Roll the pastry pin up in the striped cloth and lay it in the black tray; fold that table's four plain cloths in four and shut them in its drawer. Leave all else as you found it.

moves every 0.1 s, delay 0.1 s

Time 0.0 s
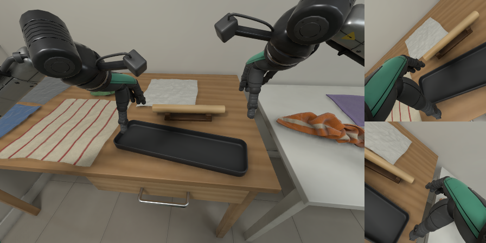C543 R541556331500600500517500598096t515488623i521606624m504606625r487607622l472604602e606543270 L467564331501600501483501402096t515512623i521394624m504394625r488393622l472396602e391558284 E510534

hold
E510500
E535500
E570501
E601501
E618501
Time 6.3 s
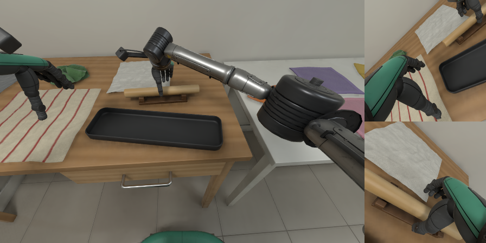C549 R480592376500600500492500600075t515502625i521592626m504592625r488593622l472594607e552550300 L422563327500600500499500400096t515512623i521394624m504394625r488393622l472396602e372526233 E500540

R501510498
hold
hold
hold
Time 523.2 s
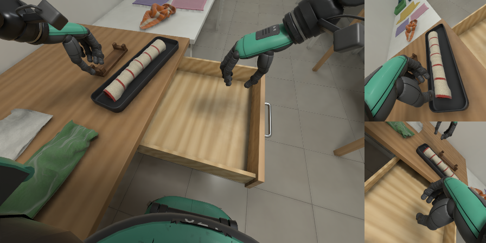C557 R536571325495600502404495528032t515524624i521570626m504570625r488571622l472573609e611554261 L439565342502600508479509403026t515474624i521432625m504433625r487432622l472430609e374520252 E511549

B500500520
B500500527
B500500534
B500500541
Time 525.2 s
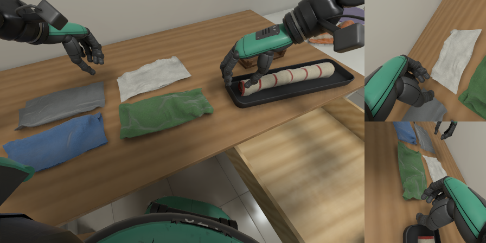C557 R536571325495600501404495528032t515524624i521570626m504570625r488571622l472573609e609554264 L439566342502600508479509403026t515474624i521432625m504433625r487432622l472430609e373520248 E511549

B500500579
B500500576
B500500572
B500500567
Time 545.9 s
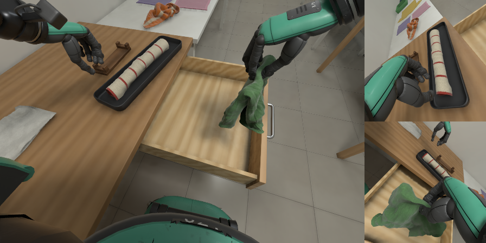C557 R540559319494600502405494531000t515541623i517555626m503553624r487547622l473549609e615551256 L439565342502600508479509403026t515474624i521432625m504433625r487432622l472430609e374520252 E511549

R492508519501500502500
R491509522501500502500
R491510524501500502500
R491510524501500503500
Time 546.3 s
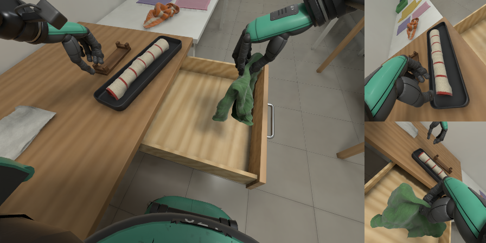C557 R537563328491600503405491531000t515541623i517555626m503553624r487547622l473549609e610553262 L439565342502600508479509403026t515474624i521432625m504433625r487432622l472430609e374520252 E511549

R491510524501501503500
R490511523501501503500
R490512522502500502500
R490514521502500503500
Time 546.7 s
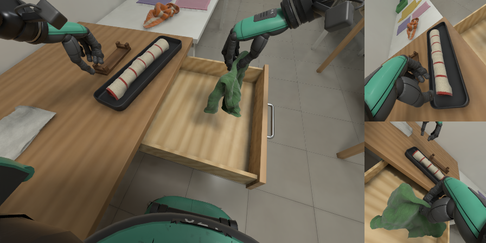C557 R533568338487599504406487531000t515541623i517555626m503553624r487547622l473549609e605556267 L439565342502600508479509403026t515474624i521432625m504433625r487432622l472430609e374520252 E511549

R490515520502500504500
R490517519502500504500
R491518518502500504500
R490519518502500504500
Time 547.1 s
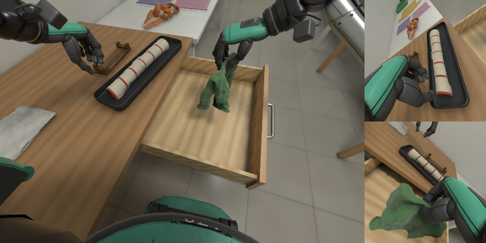C557 R528575346482598506407481531000t515541623i517555626m503553624r487547622l473549609e600559270 L439565342502600508479509403026t515474624i521432625m504433625r487432622l472430609e374520252 E511549

R490518518502500504500
R490518517501500505500
R490518517501501505500
R489518516502501504500
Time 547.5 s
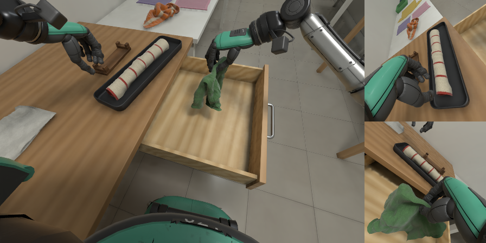C557 R524583354475597508408474531000t515541623i517555626m503553624r487547622l473549609e594563273 L439565342502600508479509403026t515474624i521432625m504433625r487432622l472430609e374520252 E511549

R489518516502500504500
R489518513502500506500e488507504
R488517511503500508500
R487516508504500509500
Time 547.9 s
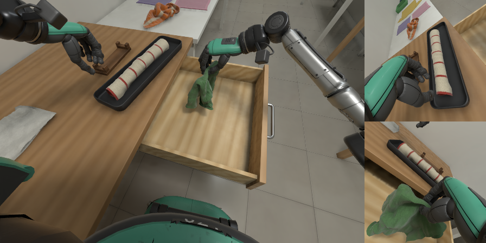C557 R519590360467594511411466530000t515541623i517555626m503553624r487547622l473549609e589567274 L439565342502600508479509403026t515474624i521432625m504433625r487432622l472430609e374520252 E511549

R486516506504500510500
R486515505503500510500
R486516505503500510500
R488515504504501510500
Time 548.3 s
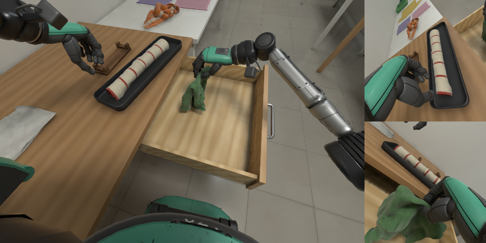C557 R512597363454588515417452527000t515541623i517555626m503553624r487547622l473549609e583573273 L439565342502600508479509403026t515474624i521432625m504433625r487432622l472430609e374520252 E511549

R491517502504501510500
R497517500503500508500
R502518498501499505500
R509518497
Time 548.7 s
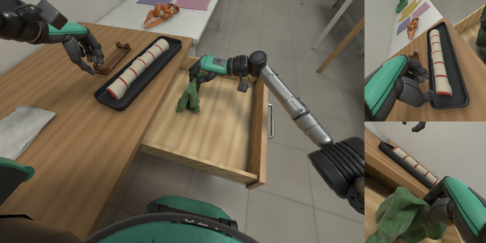C557 R510604363445581519423442525000t515541623i517555626m503553624r487547622l473549609e579579271 L439565342502600508479509403026t515474624i521432625m504433625r487432622l472430609e374520252 E511549

R515518496500500500500
R519517494500501498500
R521516493499500496500
R521515493498500495500
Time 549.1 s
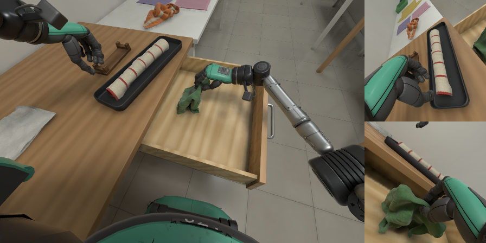C557 R517611361446582518422443526000t515541623i517555626m503553624r487547622l473549609e581581268 L439565342502600508479509403026t515474624i521432625m504433625r487432622l472430609e374520252 E511549

R522515493498500495500
R522515492498500495500
R523513493498500495500e514497495
R523513493498500494500
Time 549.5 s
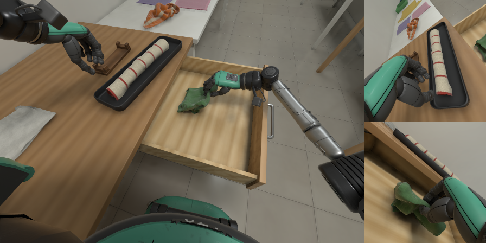C557 R527618358452587516418450528000t515541623i517555626m503553624r487547622l473549609e586581265 L439565342502600508479509403026t515474624i521432625m504433625r487432622l472430609e374520252 E511549

R523512493498500493500
R522512492498500493500
R522512492497500492500
R522512493497500491500
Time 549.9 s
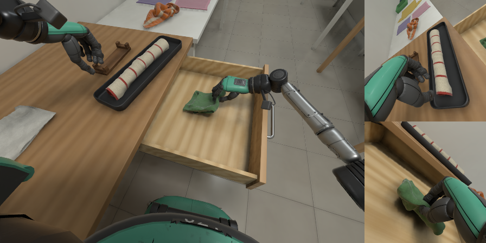C557 R537623354462592513413460529000t515541623i517555626m503553624r487547622l473549609e591580263 L439565342502600508479509403026t515474624i521432625m504433625r487432622l472430609e374520252 E511549

R520510494498499492500
R517509495498500493500
R513507496498500494500
R510505497498500496500
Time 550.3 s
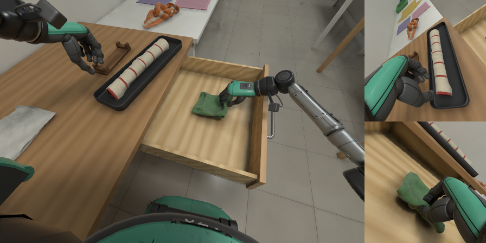C557 R544627352472595510410470530000t515541623i517555626m503553624r487547622l473549609e594578262 L439565342502600508479509403026t515474624i521432625m504433625r487432622l472430609e374520252 E511549

R507503497499500497500
R504502498
hold
hold
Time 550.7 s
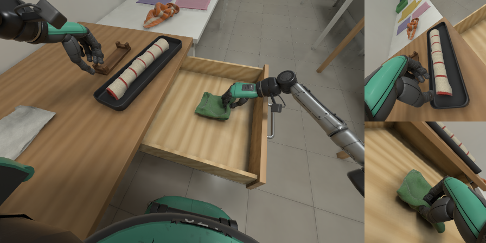C557 R546629351474596509409473530000t515541623i517555626m503553624r487547622l473549609e594578261 L439565342502600508479509403026t515474624i521432625m504433625r487432622l472430609e374520252 E511549

hold
R501500500500500499500
R501500500499500498500
R502500499499500497500
R503500499499500496500
R504500499499500496500
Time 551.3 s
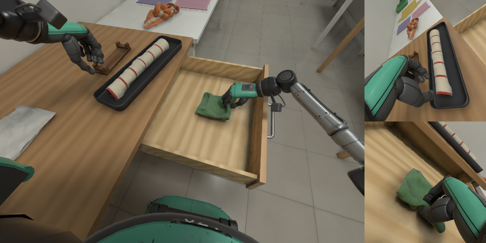C557 R547629351477597508408476531000t515541623i517555626m503553624r487547622l473549609e595577261 L439565342502600508479509403026t515474624i521432625m504433625r487432622l472430609e374520252 E511549

R503500499498500496500
R503501499498500495500
R503501500498500495500
R502500500499500496500
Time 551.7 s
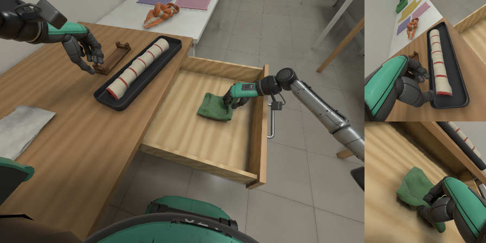C557 R549629350484598505407483531000t515541623i517555626m503553624r487547622l473549609e595576262 L439565342502600508479509403026t515474624i521432625m504433625r487432622l472430609e374520252 E511549

R501500500
R501500499500500499500
hold
hold
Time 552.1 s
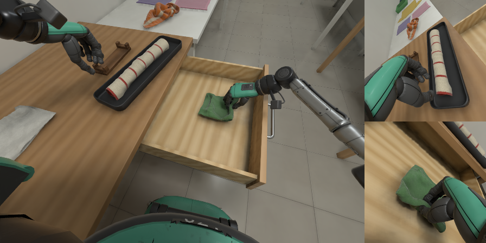C557 R550630350487599505406486531000t515541623i517555626m503553624r487547622l473549609e596575263 L439565342502600508479509403026t515474624i521432625m504433625r487432622l472430609e374520252 E511549

hold
Rt503519491i503485494m501496498r500502500l499502500
R500499500499500499500t501506497i503495498m501504500r500508500l499509501
R500499500499500497500t500491501i503508500m500511501r499516500l499516501
R500499500499500497500t499486501i501512499m500513501r500519501l500517500
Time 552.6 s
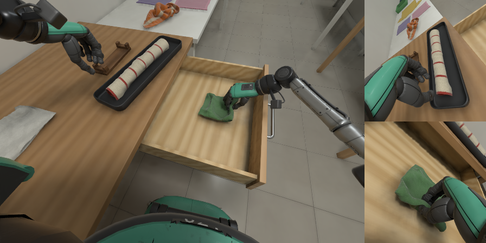C557 R550629350488599504406488531002t516540623i521556625m504557625r487555622l471558610e595575263 L439565342502600508479509403026t515474624i521432625m504433625r487432622l472430609e374520252 E511549

R501500499499500497500t499484502i501513500m500510501r501511500l501510499
R501500499499500497500t499492501i500507500r501505499l501505499
R501499499499500497500i500502500
Ri500499500r500501500
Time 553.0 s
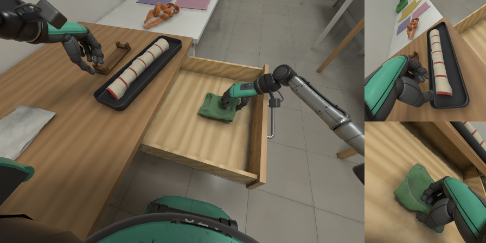C557 R550629350493600502405492532026t515526625i521568625m504567626r488567621l473569609e596574264 L439565342502600508479509403026t515474624i521432625m504433625r487432622l472430609e374520252 E511549

Ri500499500
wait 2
R501500500500499499500
R502500499499499497500
R503499499499500496500
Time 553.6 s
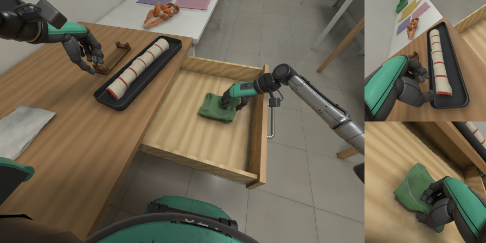C557 R550629350494600502405494531026t515526625i521567625m504567626r488568622l473569609e596574264 L439565342502600508479509403026t515474624i521432625m504433625r487432622l472430609e374520252 E511549

R505499499499501495500
R506498498498500494500
R507497498498500493500
R506495498498500492500
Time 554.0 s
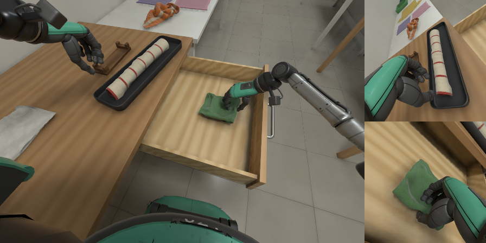C557 R553629349502600499405502531026t515526625i521567625m504567626r488568622l473569609e596572265 L439565342502600508479509403026t515474624i521432625m504433625r487432622l472430609e374520252 E511549

R506493498498500493500e504490504
R504488498498500495500
R503484497499500498500
R500481497
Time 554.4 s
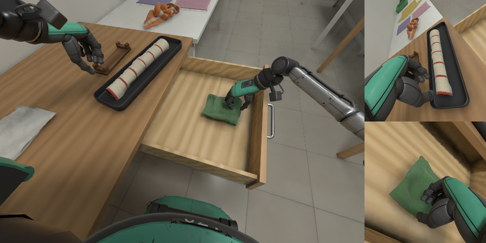C557 R555625348511599497406511531026t515526625i521567625m504567626r488568622l473569609e598569266 L439565342502600508479509403026t515474624i521432625m504433625r487432622l472430609e374520252 E511549

R498479496500500501500
R496478495500500502500
R495477494501500503500
R494477493
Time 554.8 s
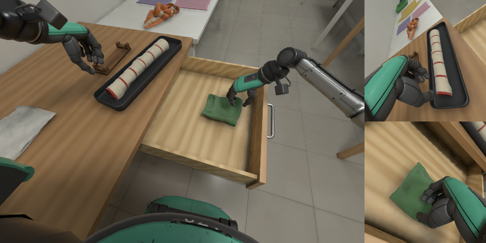C557 R554617346509600497405509531026t515526625i521567625m504567626r488568622l473569609e601567264 L439565342502600508479509403026t515474624i521432625m504433625r487432622l472430609e374520252 E511549

R494478493500500502500
R493478493500500502500
R494478493501500502500
R494478493501500503500
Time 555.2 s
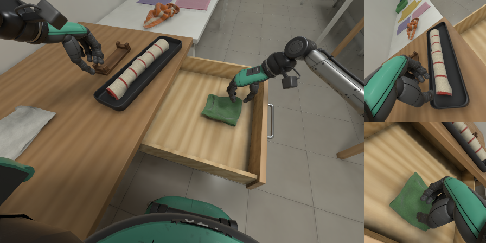C557 R551607344506600498405506531026t515526625i521567625m504567626r488568622l473569609e604565263 L439565342502600508479509403026t515474624i521432625m504433625r487432622l472430609e374520252 E511549

R494478493
R494480493500500502500
R495481494500500502500
R495484495500500502500
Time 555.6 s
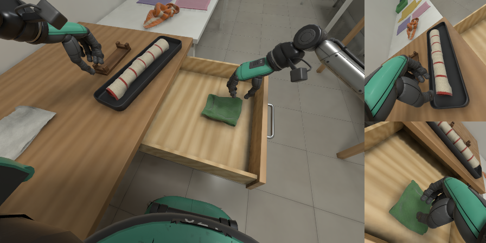C557 R549599341503600499405503531026t515526625i521567625m504567626r488568622l473569609e606563262 L439565342502600508479509403026t515474624i521432625m504433625r487432622l472430609e374520252 E511549

R496486495e504494499
R497490496500500501500
R498493498
R499496499
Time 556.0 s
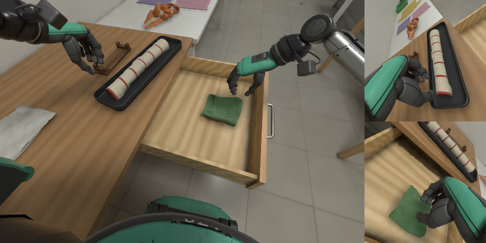C557 R547594339501600500405501531026t515526625i521567625m504567626r488568622l473569609e607562261 L439565342502600508479509403026t515474624i521432625m504433625r487432622l472430609e374520252 E511549

hold
hold
hold
R499493499501500501500t500495500i500505500m500505500r500505500l500505500
R497485498t500490500i500511500m500510500r500510500l500511500
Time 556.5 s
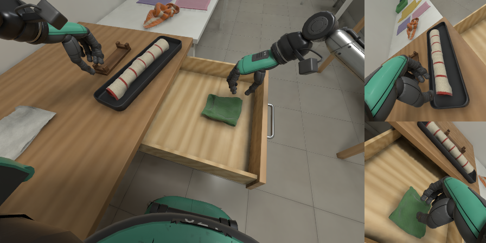C557 R547593339501600500405501531026t515526625i521567625m504567626r488568622l473569609e607561261 L439565342502600508479509403026t515474624i521432625m504433625r487432622l472430609e374520252 E511549

R496476497501500501500t500487500i500514500m500513500r500512500l500512500
R494470496500500502500r500509500
R494467496500500502500r500505500l500505500
R494468496501500502500i500501500
